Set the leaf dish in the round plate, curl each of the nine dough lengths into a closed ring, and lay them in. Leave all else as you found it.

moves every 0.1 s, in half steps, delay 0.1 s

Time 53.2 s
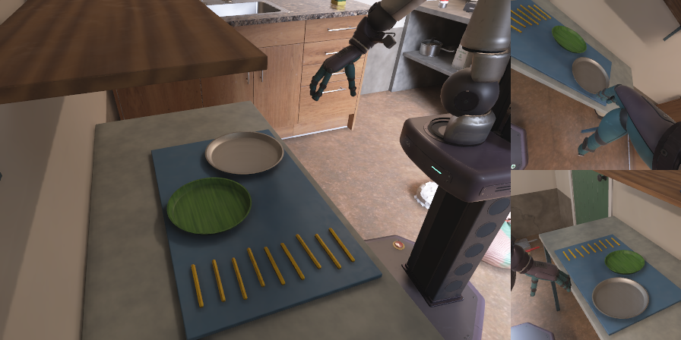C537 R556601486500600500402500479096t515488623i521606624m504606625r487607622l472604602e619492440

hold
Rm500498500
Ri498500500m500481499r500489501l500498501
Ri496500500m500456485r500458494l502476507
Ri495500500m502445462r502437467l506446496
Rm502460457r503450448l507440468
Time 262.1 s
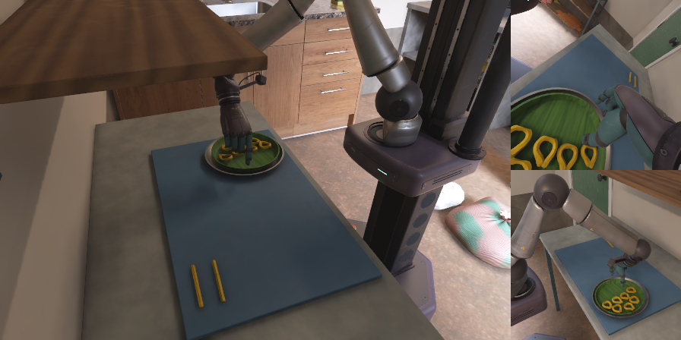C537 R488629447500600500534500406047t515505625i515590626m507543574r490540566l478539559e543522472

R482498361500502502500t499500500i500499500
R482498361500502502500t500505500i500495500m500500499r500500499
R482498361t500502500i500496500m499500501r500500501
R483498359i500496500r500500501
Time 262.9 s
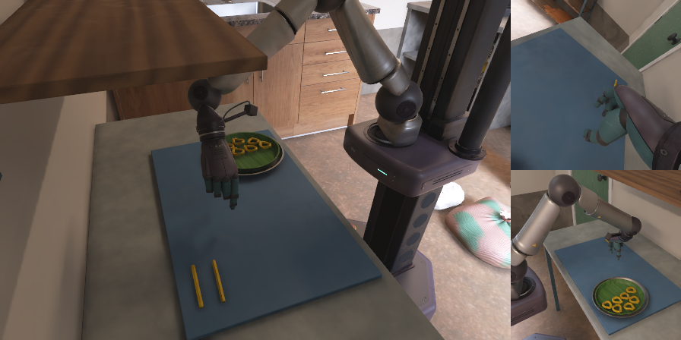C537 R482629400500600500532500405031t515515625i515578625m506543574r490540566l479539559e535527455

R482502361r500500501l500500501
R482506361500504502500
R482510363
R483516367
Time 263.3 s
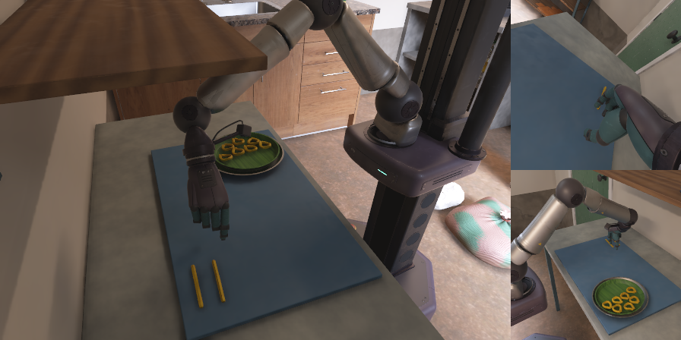C537 R478629377501600501531500405031t515515625i515579625m507543574r490540566l479539559e531534443

R487524392
R490530419
R496528455
R498522479
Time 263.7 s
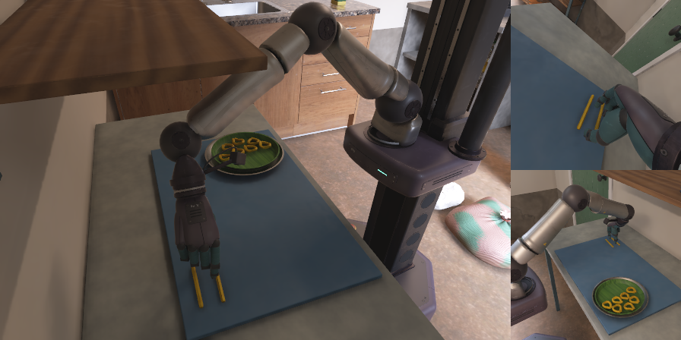C537 R476633357500600501530501405031t515515625i515579625m507543574r490540566l479539559e527543431

R501514496
hold
hold
hold
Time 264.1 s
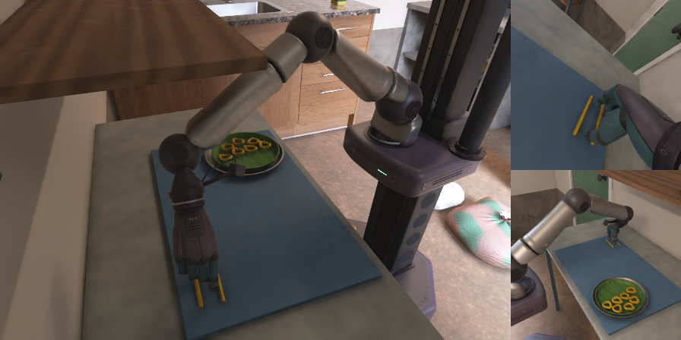C537 R475636354500600500530500405031t515515625i515579625m507543574r490540566l479539559e525546429

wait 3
R501498504
hold
hold
R499498504
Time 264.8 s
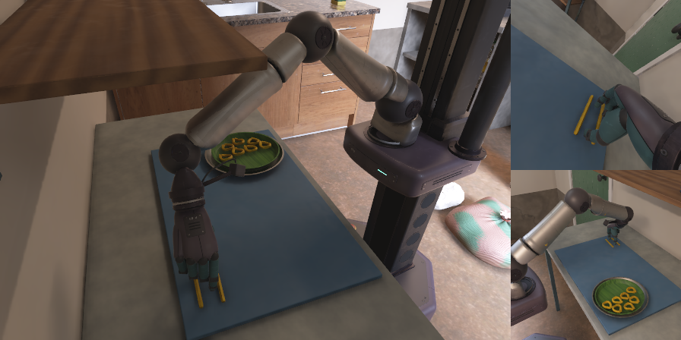C537 R475636355500600500530500405031t515515625i515579625m507543574r490540566l479539559e525545430

hold
hold
R503500494500502500500t500489500i500511500
R504502487t500486500i500514500
R504506487
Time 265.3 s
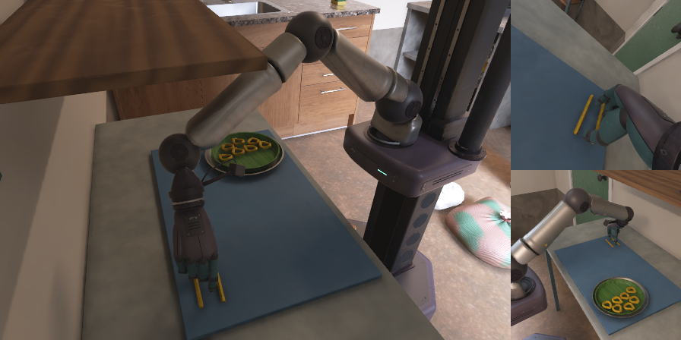C537 R475636354500600500529500404044t515506625i515588626m507543574r490540566l479539559e525546429

R503508492
R504510501
R506510503
R513506506
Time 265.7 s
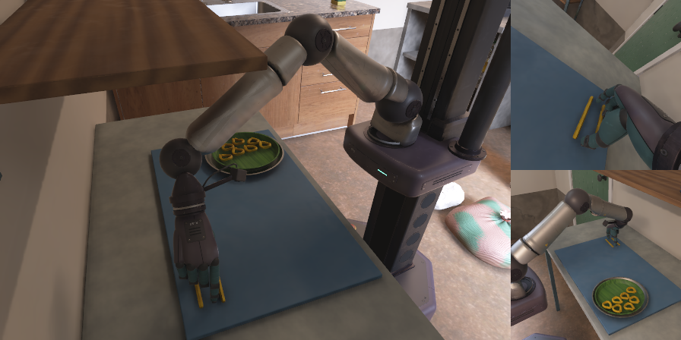C537 R476638353500600500529500404052t515501625i515592625m507543574r490540566l479539559e525546428

R521502508
R529500509
R530498512
R528498511
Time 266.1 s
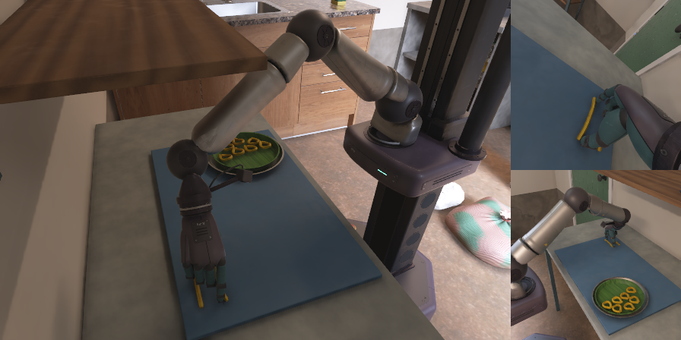C537 R479639354500600500529500404052t515501625i515592625m507543574r490540566l479539559e526545429

R525498511
hold
hold
hold
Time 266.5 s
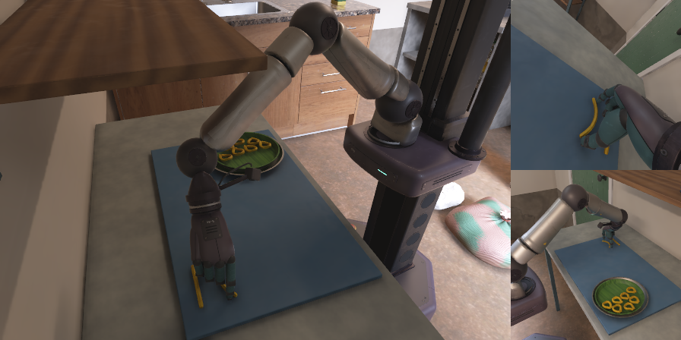C537 R483639355500600500529500404052t515501625i515592625m507543574r490540566l479539559e528542431

R502498500
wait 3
R509498504t500505500i500494500
R519498507t500511500i500488500
R527498509i500488500
R528498511t500510500i500489500
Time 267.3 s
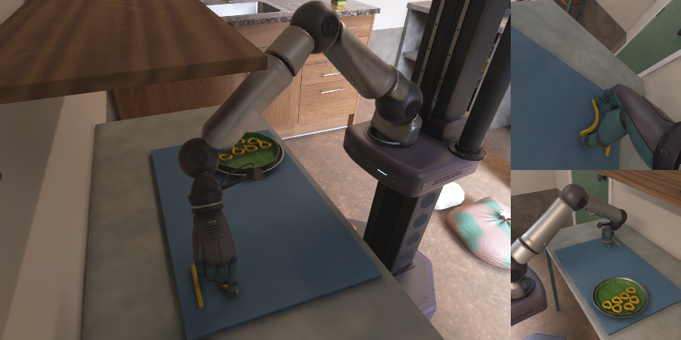C537 R484639355500600500529500404045t515505625i515586626m507543574r490540566l479539559e528541431

R523498508t500509500i500488500
R517498507t500509500i500488500
R513498506498500498500t500509500i500487500
Rt500510500i500488500
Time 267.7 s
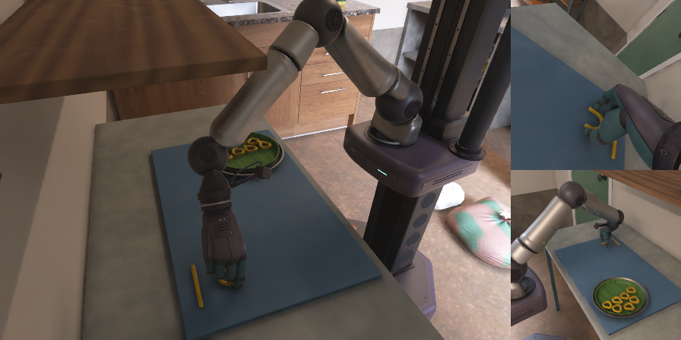C537 R488639356500600500529500404023t515519625i515569626m507543574r490540566l479539559e530538433

Rt500511500i500494500
R502498502500500500500t500509500
Rt501501499i501496499m499500499r500500499
Rt501499499i501495499l500500499
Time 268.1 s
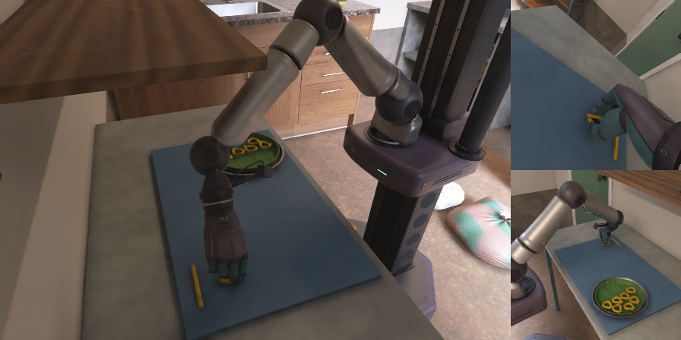C537 R489639357500600500529500404007t515530625i515561626m507543574r490540566l479539559e530538433

Rt500499499m500500498
Ri500497500r500500499
hold
hold
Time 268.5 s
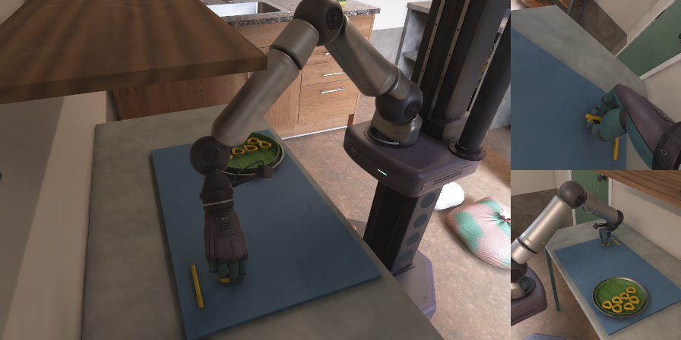C537 R489639357500600500529500404006t515529624i516557625m506543573r490540565l479539559e530538433

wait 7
R504492503t500499501i500502501
R504484503500508500500t500490501i499514501m500500501
R500482500500544500500t500482501i499526501m500500502r500500501l500500501e535464496
R494484499500584500500t500481500i499527499
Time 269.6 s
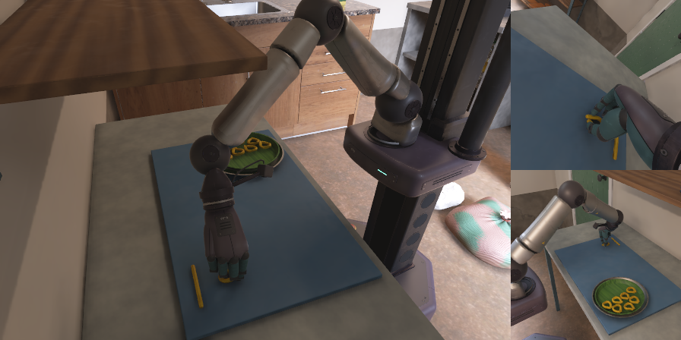C537 R489638357500600500528500404010t515526624i516560626m507543572r490540565l479539559e530537433

R490490498500620500500
R486496499500634500500i500507499
R488498500500626502500
R490500500500612502500
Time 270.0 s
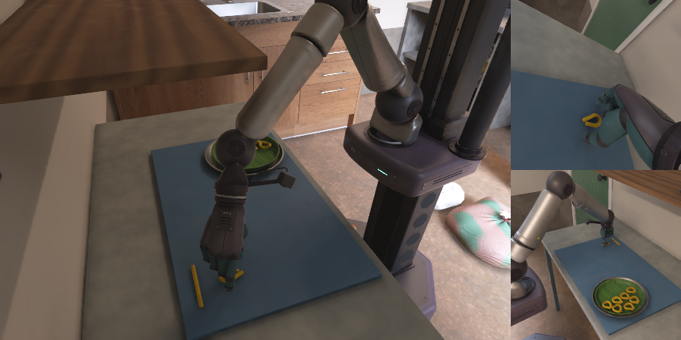C537 R488636356501600500472501404041t515508625i515586625m507543574r490540566l478539559e542528430

R494500499500602502500e628502375
R496502499500596502500e639526362
R498506498502594502500e646554356
R498506500501576504500
